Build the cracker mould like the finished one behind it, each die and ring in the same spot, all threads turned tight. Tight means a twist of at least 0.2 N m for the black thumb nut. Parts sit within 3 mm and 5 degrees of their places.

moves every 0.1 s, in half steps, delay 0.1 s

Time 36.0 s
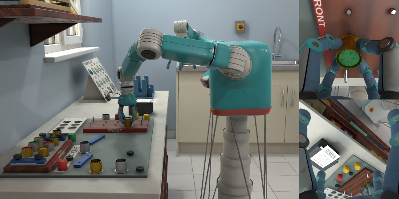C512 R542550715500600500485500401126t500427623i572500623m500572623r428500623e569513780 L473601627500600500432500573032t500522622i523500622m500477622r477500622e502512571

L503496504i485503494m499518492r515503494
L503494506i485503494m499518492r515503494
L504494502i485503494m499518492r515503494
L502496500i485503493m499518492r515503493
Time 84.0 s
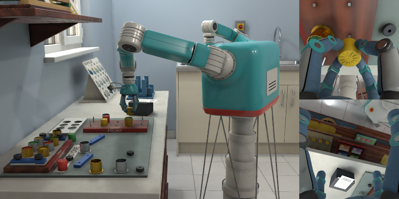C512 R581550726500600500448500414126t500427623i572500623m500572623r428500623e632513775 L474594641500600500433501574026t500520623i520500622m500480623r480500622e484506578

L498540502
L500534500e496512514
L500524498
L502516500
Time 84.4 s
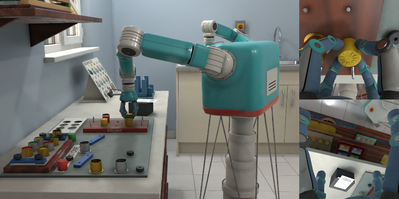C512 R581550726500600500448500414126t500427623i572500623m500572623r428500623e632513775 L474601641501600500433501574026t500520623i520500622m500480623r480500622e483510580

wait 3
Lt500490496i488501495m500514494r512501495
Lt500497498i496500498m500505498r504500498
Lt500501500i501500500m500499500r499500500
Lt500502500i502500500m500498500r498500500
Lt500503500i503500500m500497500r497500500
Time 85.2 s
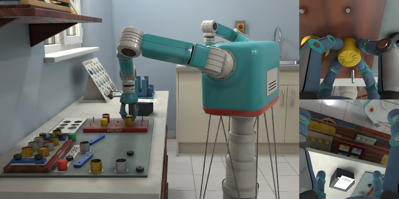C512 R581550726500600499448500414126t500427623i572500623m500572623r428500623e632513775 L474602641501600500433501574032t500523623i523500622m500477623r477500622e483510581

Lt500504500i504500500m500496500r496500500
Lt500507500i507500500m500493500r493500500
L500498498
Li504500501r496500501
Lr498500501
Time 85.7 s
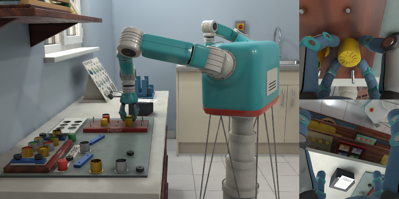C512 R581550726500600499448500414126t500427623i572500623m500572623r428500623e632513775 L474602641501600500433501574044t500529623i529500623m500471623r471500623e483510581

L500494500
L500474498m500499500r499500500
L495454493
L470448470
L443454442
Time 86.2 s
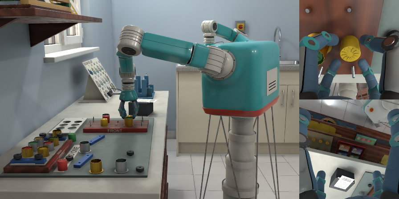C512 R581550726500600499448500414126t500427623i572500623m500572623r428500623e632513775 L473596640500600500433501574045t500529623i529500623m500471623r470500623e484507576

L421470423
L414488416
L412498414
L409498412e505514462
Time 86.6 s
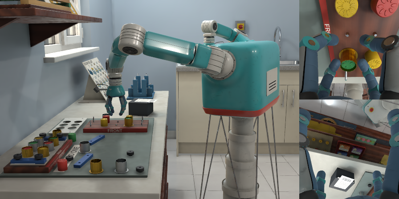C512 R581550726500600499448500414126t500427623i572500623m500572623r428500623e632513775 L453591622501600500433501574046t500529623i529500623m500470623r470500623e485509564

L410498412e504514472
L410498414e503516480
L412500414500500502500
L414498416
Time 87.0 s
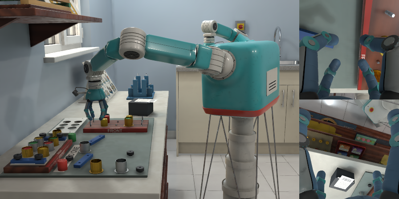C512 R581550726500600499448500415126t500427623i572500623m500572623r428500623e632513775 L436591605501600500433501574046t500529623i529500623m500470623r470500623e486513559

L425502426
L437504440
L455510456
L473512474
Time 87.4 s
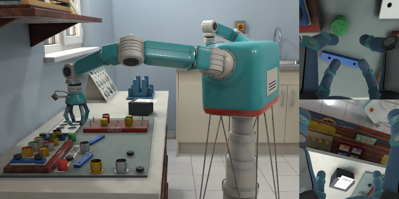C512 R581550726500600499448500414126t500427623i572500623m500572623r428500623e632513775 L420593589500600500433500574046t500529623i529500623m500470623r470500623e484520562

L489508489
hold
hold
L500518500
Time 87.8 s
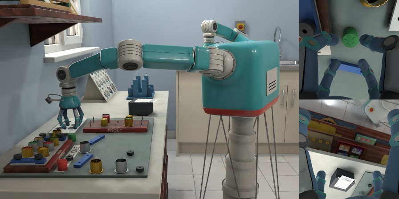C512 R581550726500600500448500414126t500427623i572500623m500572623r428500623e632513775 L418594588500600500433500574046t500529623i529500623m500470623r470500623e483521563

L500538502
L502544502
L502538502
L502530500
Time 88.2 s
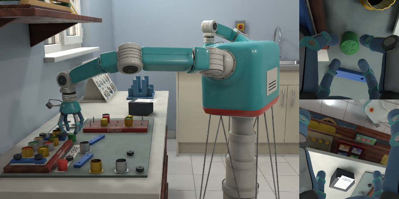C512 R581550726500600499448500414126t500427623i572500623m500572623r428500623e632513775 L418602588500600499433501574046t500529623i529500623m500470623r470500623e482526565

L500522500
hold
L502500498
hold
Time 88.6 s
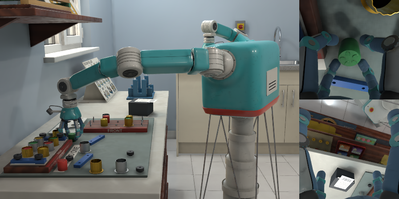C512 R581550726500600499448500414126t500427623i572500623m500572623r428500623e632513775 L418606589500600499433500574046t500529623i529500623m500470623r470500623e482528565

hold
Lt500497501i495500500m500504500r504500500
Lt500490501m500505500r510500500
Lt500491500i494500500m500505500r505500500
Li494500500m500505500r505500500
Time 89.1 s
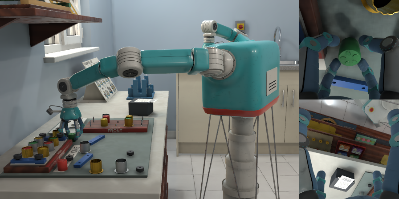C512 R581550726500600499448500414126t500427623i572500623m500572623r428500623e632513775 L418606588500600500433500574035t500522624i525500623m500474623r476500623e482528565

Li495500500m500505500r504500500
Li498500500m500503500r502500500
Lt500495498i494500497m500506497r506500497
Lt500490496i487500494m500513494r513500494
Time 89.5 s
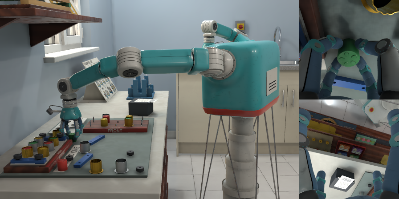C512 R581550726500600499448500414126t500427623i572500623m500572623r428500623e632513775 L418606588500600500433500574030t500521623i522500624m500477623r478500623e482528565

Lt500487494i482500491m500517491r518500491
L500494500m500517492
L500488500t500488494i483500491
L502474500
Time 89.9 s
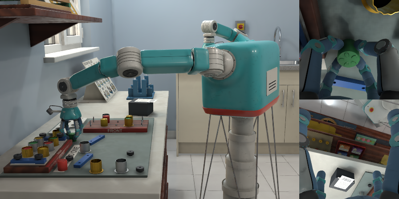C512 R581550726500600499448500414126t500427623i572500623m500572623r428500623e632513775 L418606588500600500433500574026t500519622i520500622m500479622r480500622e482528565

L504458501
L512434514t500488494i483500492m500517492r517500492
L526420532
L549438559e512444487
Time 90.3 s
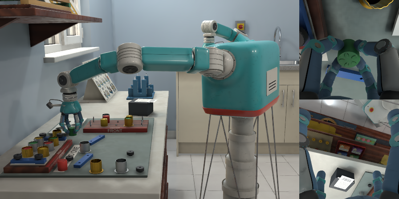C512 R581550726500600499448500414126t500427623i572500623m500572623r428500623e632513775 L421593592500600500433500574026t500518622i520500622m500479622r480500622e484520562

L566468579e508454499
L573488590
L575496594
L575498594
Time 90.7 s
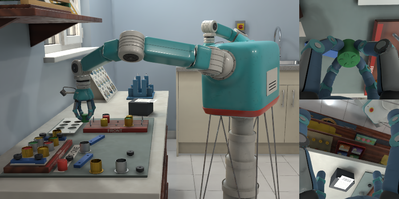C512 R581550726500600499448500414126t500427623i572500623m500572623r428500623e632513775 L433590608500600499433500574026t500518622i520500622m500479622r480500622e485512564

L575496592
L575496592
L573498590e497482552
L563498579e498488548
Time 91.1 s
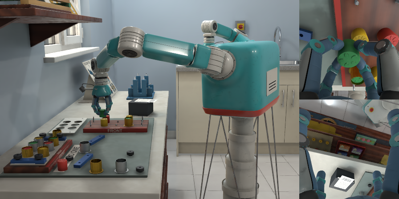C512 R581550725500600500448500414126t500427623i572500623m500572623r428500623e632513775 L449590628500600500433500574026t500518622i520500622m500479622r480500622e484508572

L552500565e498494544
L539506545
L524506529
L512502514
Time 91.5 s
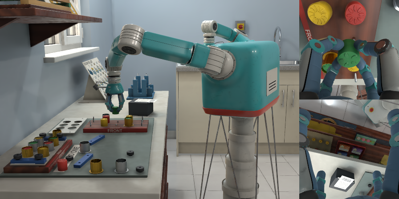C512 R581550726500600499448500414126t500427623i572500623m500572623r428500623e632513775 L459591641500600500433500574026t500518622i520500622m500479622r480500622e484508580

hold
hold
hold
L500516498
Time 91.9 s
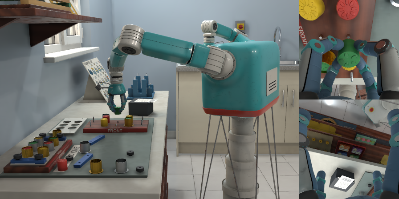C512 R581550726500600499448500414126t500427623i572500623m500572623r428500623e632513775 L460591642500600500433500574026t500518622i520500622m500479622r480500622e484508581

L500534498
L500540498
L500536498
L502528498
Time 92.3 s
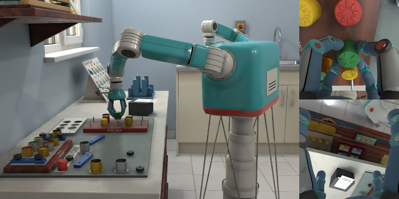C512 R581550726500600499448500414126t500427623i572500623m500572623r428500623e632513775 L460600642500600500433500574026t500518622i520500622m500479622r480500622e483512582

L502518500
hold
hold
hold
hold
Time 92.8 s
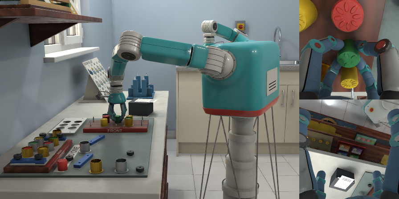C512 R581550726500600500448500414126t500427623i572500623m500572623r428500623e632513775 L460602642500600500433500574026t500518622i520500622m500479622r480500622e482514582

hold
Lt500487494i484500493
Lt500489495i486500494m500514494r515500493
Lt500495498i494500498m500506498r506500498
Lt500501500i501500500m500499500r499500500
Lt500502500i502500500m500498500r498500500
Lt500503500i503500500m500497500r497500500
Lt500504500i503500500m500497500r496500500
Lt500508500i507500500m500493500r493500500
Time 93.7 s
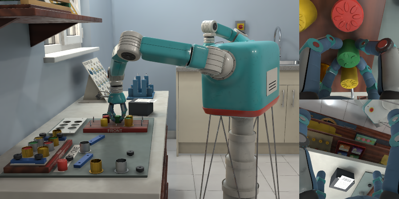C512 R581550726500600499448500414126t500427623i572500623m500572623r428500623e632513775 L460602642500600500433500574033t500522622i523500622m500475622r477500622e482514583

Lm500496500
Li505500501m500497501r496500501
Lt500502501r498500501
L500494500m500499501
L500478498
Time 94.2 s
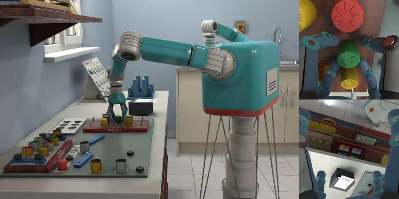C512 R581550726500600499448500414126t500427623i572500623m500572623r428500623e632513775 L460602642500600500433500574045t500529623i529500623m500471623r471500623e482514583

L501456494t500501500
L494446465
L485448428
L475466396
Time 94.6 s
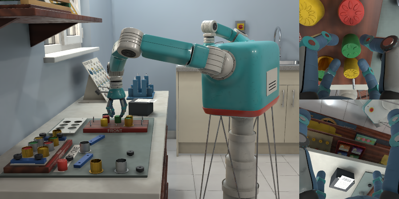C512 R581550726500600499448500414126t500427623i572500623m500572623r428500623e632513775 L459594637500600500433500574046t500530623i529500623m500470623r471500623e484509574

L471484383
L471496377
L471498377e527500415
L472498375e530498423
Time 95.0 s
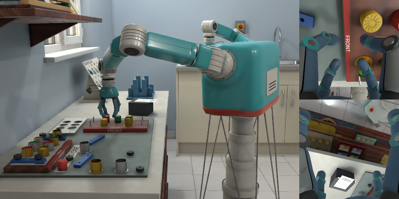C512 R581550726500600499448500414126t500427623i572500623m500572623r428500623e632513775 L453591612500600500433500574046t500530623i529500623m500470623r471500623e489508554

L471498377
L471498377
L469498377
L469498377
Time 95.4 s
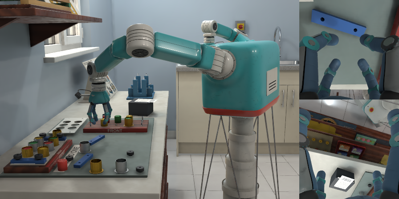C512 R581550726500600499448500414126t500427623i572500623m500572623r428500623e632513775 L446591585500600500433500574046t500530623i529500623m500470623r471500623e496509539

L471496379
L471496379
L471498377
L469498377
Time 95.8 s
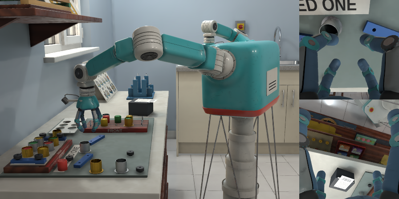C512 R581550725500600499448500414126t500427623i572500623m500572623r428500623e632513775 L439591556500600500433500574046t500530623i529500623m500470623r471500623e501511531

L469498379e503508494
L471498379
L471498381
L476502392500500500500
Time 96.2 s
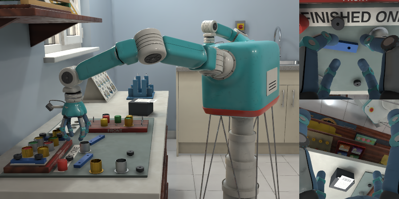C512 R581550726500600499448500414126t500427623i572500623m500572623r428500623e632513775 L433591533500600500432500574046t500530623i529500623m500470623r471500623e501514531

L479506409
L484510435
L489514458
L497510477
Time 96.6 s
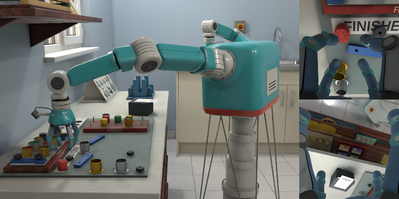C512 R581550725500600499448500414126t500427623i572500623m500572623r428500623e632513775 L429593515501600500432500574046t500530623i530500623m500470623r471500623e496523535

L499502492
hold
hold
L500518500
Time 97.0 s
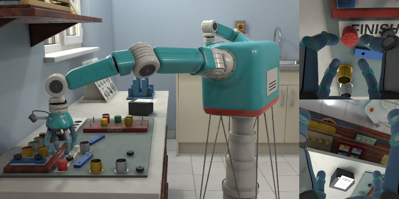C512 R581550726500600500448500415126t500427623i572500623m500572623r428500623e632513775 L428594514500600500433500574046t500530623i530500623m500470623r471500623e495524535

L500538500
L500546502
L500542502
L500532500
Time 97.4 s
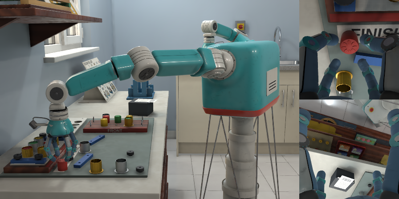C512 R581550725500600499448500414126t500427623i572500623m500572623r428500623e632513775 L428602514500600500433500574046t500530623i530500623m500470623r471500623e494529537

L500522500
L502510498
L502502500
hold
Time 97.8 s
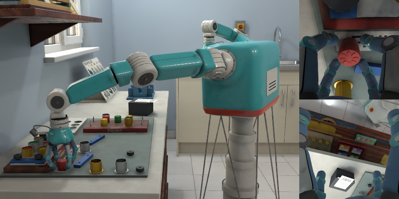C512 R581550725500600499448500414126t500427623i572500623m500572623r428500623e632513775 L428606514500600500433500574046t500530623i530500623m500470623r471500623e493532537

hold
Lt500496500i495500500m500505500r505500500
Lt500495500m500506500
Lt500495500i494500500r506500500
Lt500495500i494500500m500506500r506500500
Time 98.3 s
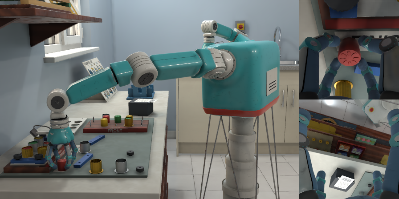C512 R581550725500600500448500414126t500427623i572500623m500572623r428500623e632513775 L428606514500600500433500574037t500526623i525500623m500475623r475500623e493532537

Lt500495500i495500500m500505500r505500500
Lt500498499i497500499m500503499r503500499
Lt500494497i490500496m500510496r509500496
Lt500490496i485500494m500514494r514500494
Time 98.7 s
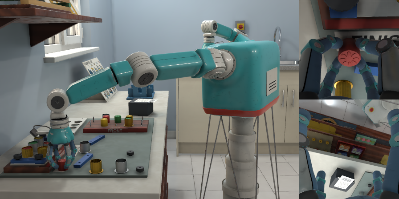C512 R581550725500600500448500414126t500427623i572500623m500572623r428500623e632513775 L428606514500600500433500574029t500522623i521500623m500479623r479500623e493532537

Lt500490496i485500494m500514494r514500494
L500494500
L500486500
L500470500
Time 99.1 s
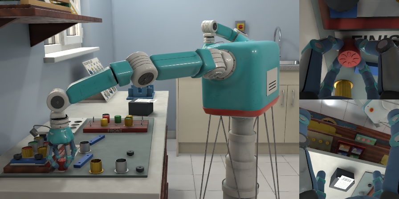C512 R581550725500600500448500414126t500427623i572500623m500572623r428500623e632513775 L428605514500600500433500574027t500521622i520500623m500481622r480500622e493531537

L502454502
L509432523
L518422551
L525440586
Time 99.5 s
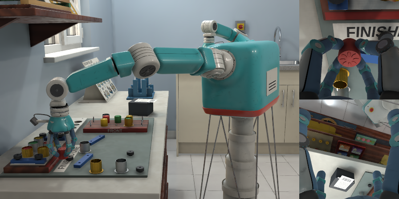C512 R581550725500600500448500414126t500427623i572500623m500572623r428500623e632513775 L430591522500600500432500574027t500521622i520500623m500481622r480500622e498519533

L532472611e529448481
L535492623
L537498624
L536498626
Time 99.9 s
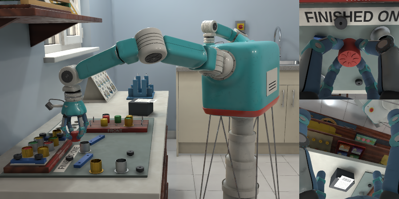C512 R581550726500600499448500414126t500427623i572500623m500572623r428500623e632514775 L436590545500600500433500574027t500521622i520500623m500481622r480500622e503511530

L535496623
L536496626
L536498626e478486533
L536498626
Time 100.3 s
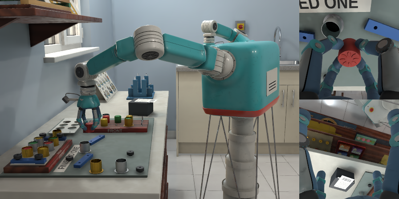C512 R581550725500600500448500414126t500427623i572500623m500572623r428500623e632513775 L444590572500600500433500574027t500521622i520500623m500481622r480500622e499509534

L535496623
L535498621
L535498623
L537498624e466490574
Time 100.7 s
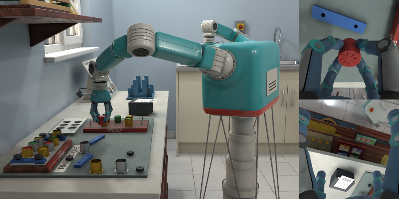C512 R581550725500600500448500414126t500427623i572500623m500572623r428500623e632513775 L451590599500600500432500574027t500521622i520500623m500481622r480500622e492507547

L535496621
L533498607
L527502588
L518504563
